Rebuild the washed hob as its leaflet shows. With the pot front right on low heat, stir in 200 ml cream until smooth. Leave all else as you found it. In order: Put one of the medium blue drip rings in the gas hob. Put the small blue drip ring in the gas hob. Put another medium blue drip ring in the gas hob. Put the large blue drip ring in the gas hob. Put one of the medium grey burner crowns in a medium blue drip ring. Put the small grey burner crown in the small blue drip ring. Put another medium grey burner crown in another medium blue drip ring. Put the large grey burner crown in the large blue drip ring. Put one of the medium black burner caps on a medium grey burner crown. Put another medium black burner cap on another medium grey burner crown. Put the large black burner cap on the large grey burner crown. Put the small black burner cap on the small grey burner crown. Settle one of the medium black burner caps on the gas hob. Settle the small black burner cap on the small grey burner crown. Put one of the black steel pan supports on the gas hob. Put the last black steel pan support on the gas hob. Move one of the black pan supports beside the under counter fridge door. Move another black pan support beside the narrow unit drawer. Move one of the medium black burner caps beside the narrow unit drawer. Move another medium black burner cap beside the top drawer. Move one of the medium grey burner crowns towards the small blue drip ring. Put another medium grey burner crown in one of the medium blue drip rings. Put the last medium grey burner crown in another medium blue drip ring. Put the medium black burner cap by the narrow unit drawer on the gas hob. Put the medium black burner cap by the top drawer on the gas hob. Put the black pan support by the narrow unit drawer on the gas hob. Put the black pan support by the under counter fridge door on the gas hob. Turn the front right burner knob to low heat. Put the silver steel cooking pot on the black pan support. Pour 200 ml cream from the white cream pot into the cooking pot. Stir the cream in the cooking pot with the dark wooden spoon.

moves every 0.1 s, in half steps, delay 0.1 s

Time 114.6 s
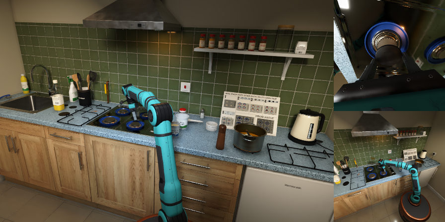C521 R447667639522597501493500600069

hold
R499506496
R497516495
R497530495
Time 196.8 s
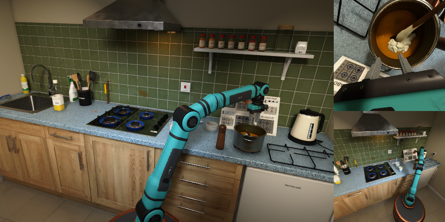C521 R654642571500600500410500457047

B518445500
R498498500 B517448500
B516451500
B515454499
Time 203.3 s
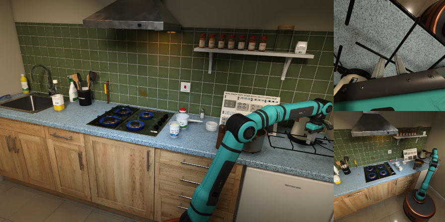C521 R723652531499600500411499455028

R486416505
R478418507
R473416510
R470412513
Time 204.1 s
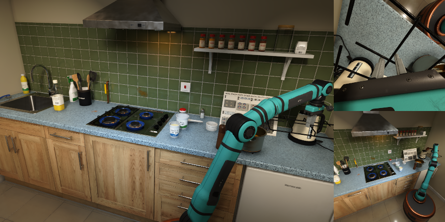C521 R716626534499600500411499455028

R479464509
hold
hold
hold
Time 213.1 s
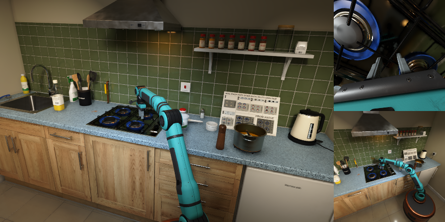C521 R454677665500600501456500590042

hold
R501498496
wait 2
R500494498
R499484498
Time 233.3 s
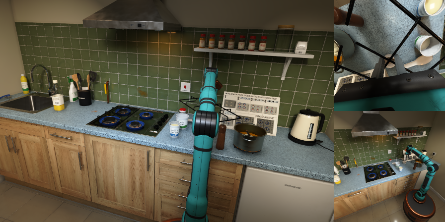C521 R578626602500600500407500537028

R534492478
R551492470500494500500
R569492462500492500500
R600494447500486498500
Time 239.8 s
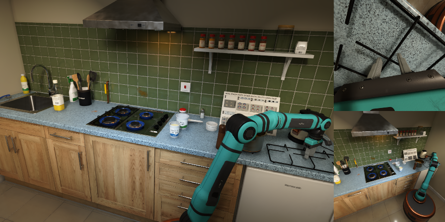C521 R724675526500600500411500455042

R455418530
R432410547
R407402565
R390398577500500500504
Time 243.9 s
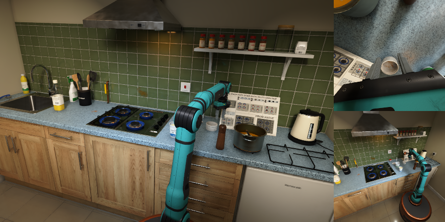C521 R600648605499600500411500455046

B476567500
B475569500
B475570500
B475570500
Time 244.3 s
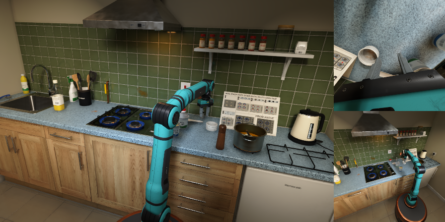C521 R572648614500600500411500455046

B476570500
B476568500
B477565500
B478561500
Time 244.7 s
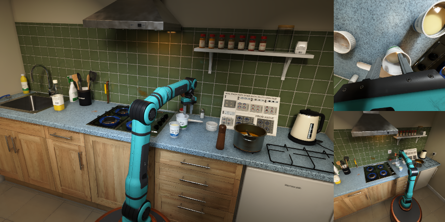C521 R543648623500600500411500455046

B480557500
B482552500
B484546500
B486539499
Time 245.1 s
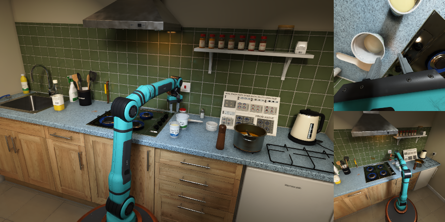C521 R519648631500600500411500455046

B489532499
B491525500
B494517501
B497508500
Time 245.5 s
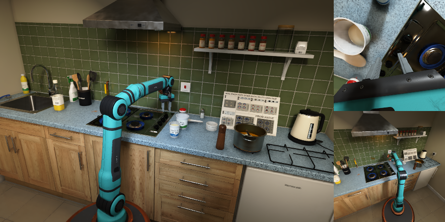C521 R505648636500600500411500455046

hold
hold
hold
hold
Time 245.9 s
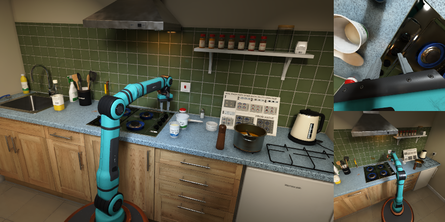C521 R503648636500600500411500455046

hold
R496498499
R486498505
R468500511
R440502524
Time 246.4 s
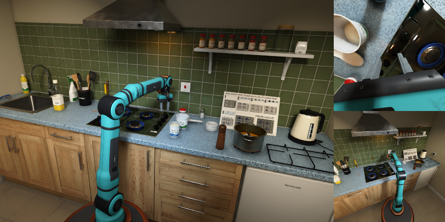C521 R503648636500600500411500455046

R413506536
R380508552
R357510561
R341512567
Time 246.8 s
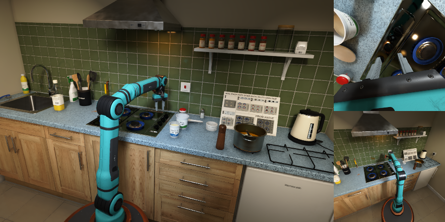C521 R491649642500600500411500455046

R336512570
R333514571
R333514571
R333514571
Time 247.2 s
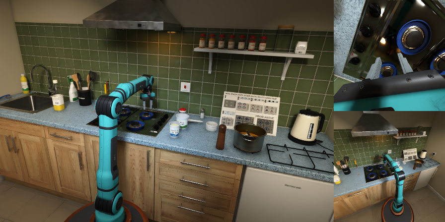C521 R465652653500600500411500455046

R333512571
R333514573
R331512573
R333512571
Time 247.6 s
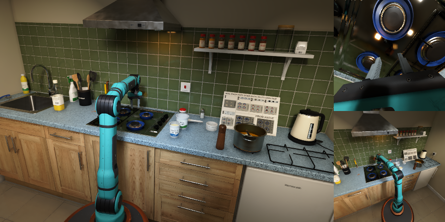C521 R439654665500600500411500455046

R336512570
R350512563
R368510556
R401508541
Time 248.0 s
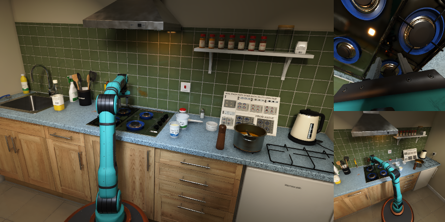C521 R413656677500600500411500455046

R431502528
R461500515
R482498506
hold
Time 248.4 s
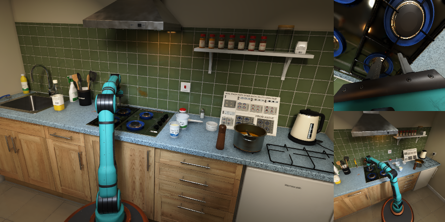C521 R399658683500600500411500455046

hold
hold
hold
R500510498
R502524499500500498500
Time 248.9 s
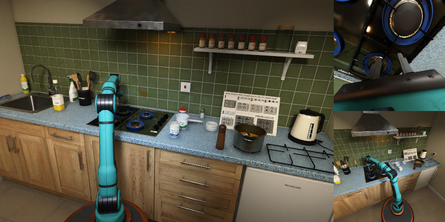C521 R398658683500600500411500455046

R502550499
R502568499
R502578499
R502574499
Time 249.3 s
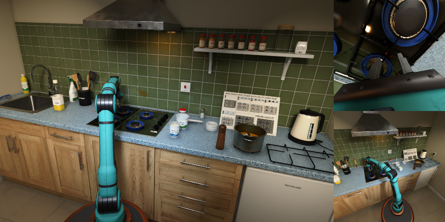C521 R398665683500600500411500455046

R501562496
R501548496
R501528496
hold
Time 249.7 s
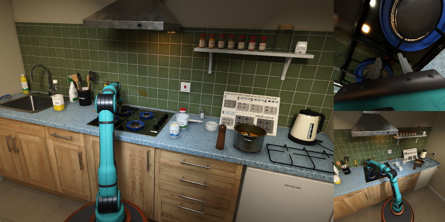C521 R399676683500600500411500455046

hold
hold
R500496498500498500460
R500496498500498500460
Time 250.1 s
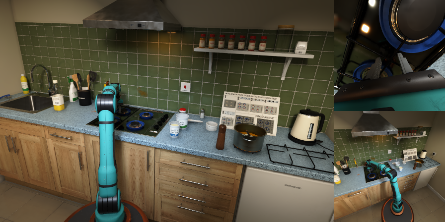C521 R399678683500600500411500455046

R500496498500500500465
R500498498
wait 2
R500486498
R499474498
R492454498
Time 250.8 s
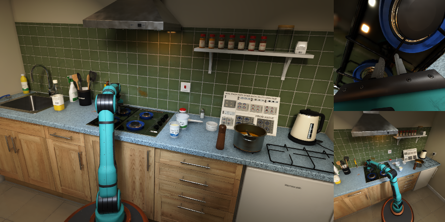C521 R399678683500600500411500455028

R480436497
R455430497
R427438496
R393450498
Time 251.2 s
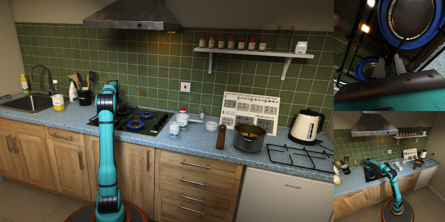C521 R396671683500600499411500455028

R367460497502498500500
R350464497
R342466495
R340466497
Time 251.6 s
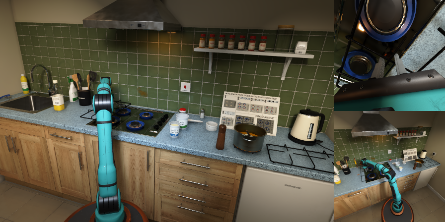C521 R377664683501600500411501455028

R340468497
R346468496
R354470496
R375476497
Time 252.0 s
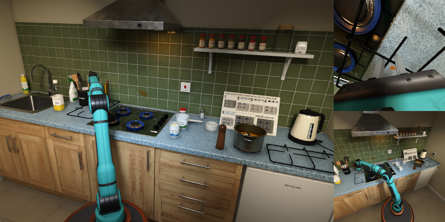C521 R351660683501600500411501455028

R400486497
R435500498
R464510497
R486510497
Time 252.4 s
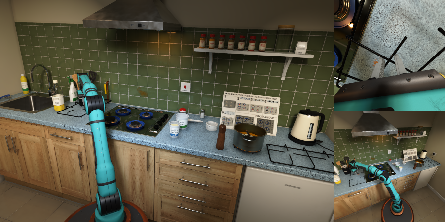C521 R333658683501600500411501455028

hold
hold
hold
hold
R500500498
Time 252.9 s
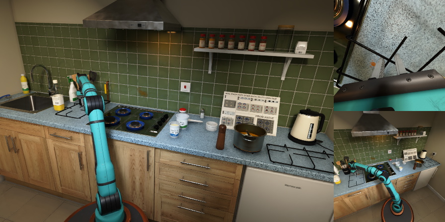C521 R331661683500600500411500455028

R500512498
R500528498
R501540496
R501548496
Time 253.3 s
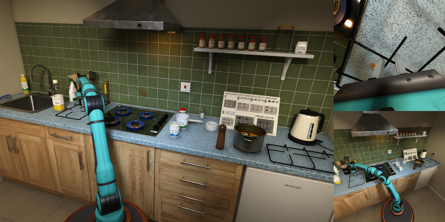C521 R331664683500600500411500455028

R501548496
R501542496
R501534496
R501526496
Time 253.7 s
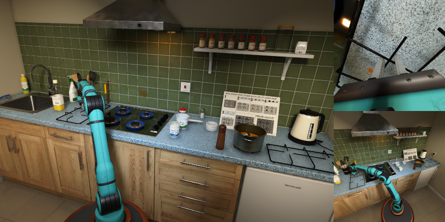C521 R332673683500600500411500455028

R500520498
hold
R500506498500500500514
hold
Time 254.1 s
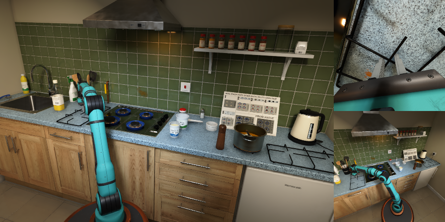C521 R332677683500600500411500455029

hold
hold
hold
hold
R499484496
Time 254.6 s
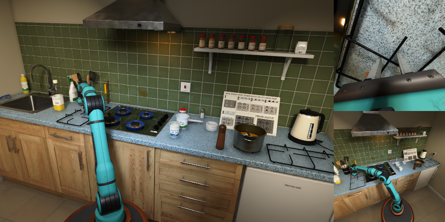C521 R332677683500600500411500455042

R500468498
R512450501
R529440507
R563446520500502500500
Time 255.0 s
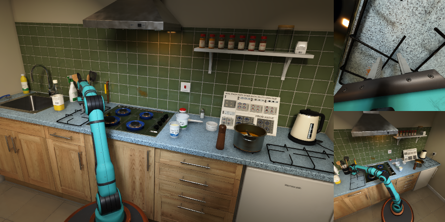C521 R332672683500600500411500454042

R595456532500504500500
R629468543
R648470550500504500540
R658472552500504500540
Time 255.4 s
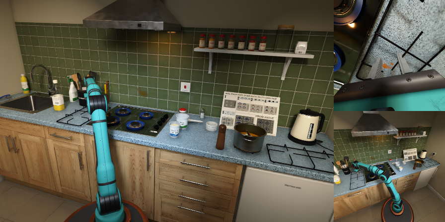C521 R347666689500600500410500456043

R661472555500506500530
R661472555
R663472556500504498500
R661472555500504498500
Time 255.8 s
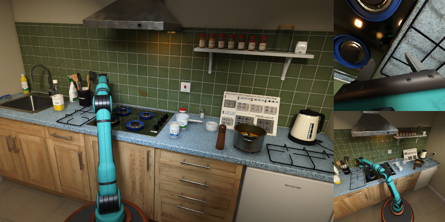C521 R373662698499600500409499458084

R658474554500504498500
R643480548500504498500
R622488539500504498500
R586504526
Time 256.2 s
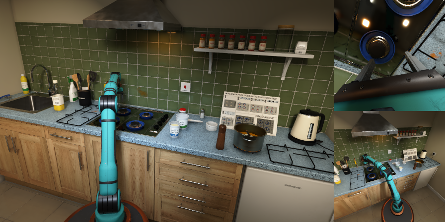C521 R398658707500600500408500460084

R554516514
R525518506
hold
hold
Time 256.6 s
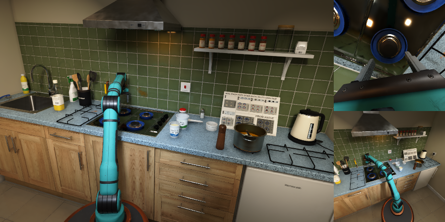C521 R407660710500600500408500461084

hold
R501498496
hold
R501504496
R501516496
R501534496
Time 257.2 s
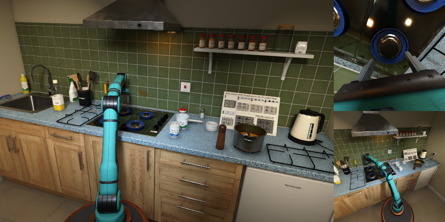C521 R407661710500600500408500461084

R503556497
R503566497
R503566497
R501556496501500502500
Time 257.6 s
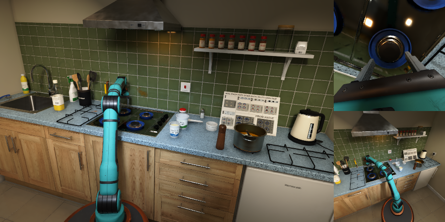C521 R407670710501600500408500461084

R501544496
R501532496
hold
hold
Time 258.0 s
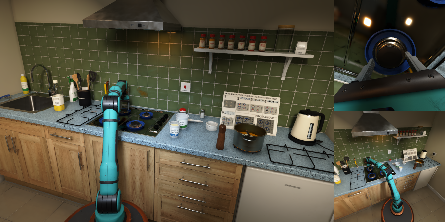C521 R408678710500600500408500461084

hold
hold
R500496498500500498460
R500496498500500498460
R500496498500500500460
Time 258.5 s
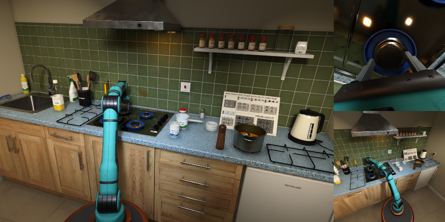C521 R408679710500600500408500461080

R500498498500500500490
R500498498500500500490
R499498498500500500490
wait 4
R499482498
R493466496
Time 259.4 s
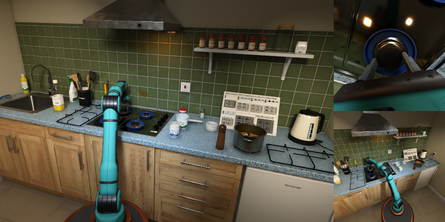C521 R407678710500600500408500461069

R476448490500504500500
R454438484500510500500
R416444473500518500500
R383454464500526500500
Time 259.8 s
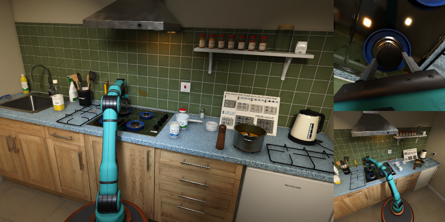C521 R404673709500600500407500463069

R351464454502534500500
R335470450500538500500
R326472446500540500500
R324474447500542502500
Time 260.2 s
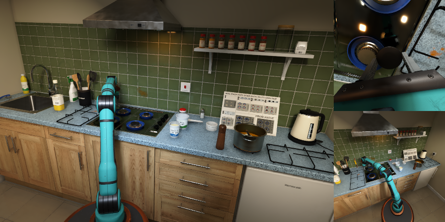C521 R383666703500600500402500479069

R322478447500542502500
R322482447500542502500
R320486446500542500500
R320490444500542500500
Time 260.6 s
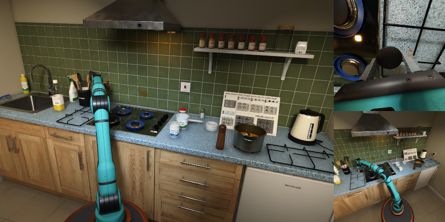C521 R355663695500600500400500503069

R320496444500540500500
R320500444500540502500
R320504446500540502500
R322510447500542502500
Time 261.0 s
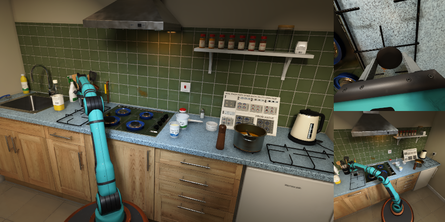C521 R326662687501600500403501526069

R322512447500542502500
R325514448500540502500
R339514451500536500500
R360516457500532500500
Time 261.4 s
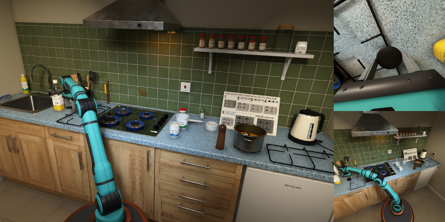C521 R297665679500600500412500547069

R403522469500522500500
R443528480500514502500
R476522490
hold
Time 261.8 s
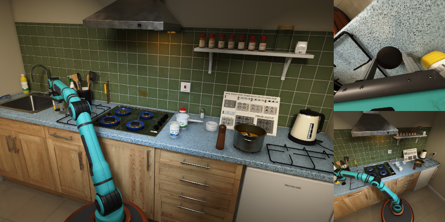C521 R278668673501600500420500560069

hold
hold
hold
R500506498
R500516498
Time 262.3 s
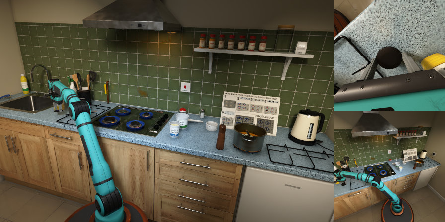C521 R277670673500600500421500561069

R500530498
R501540496
R501540496
R501536496
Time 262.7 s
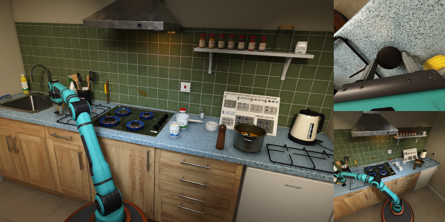C521 R277675673500600500421500561069

R500528498
R500522498
R500514498
R499506498502500500510
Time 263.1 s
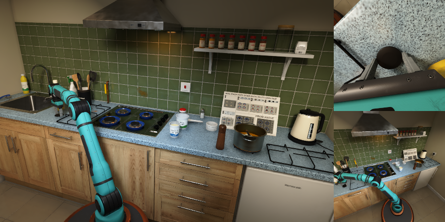C521 R277681673500600500421500561069

hold
hold
hold
hold
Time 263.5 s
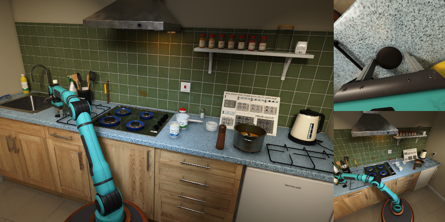C521 R277682673500600500420499561079

hold
R501482496
R503466497
R514446493500498500500
R533434492500496500500
R568428484500492500500
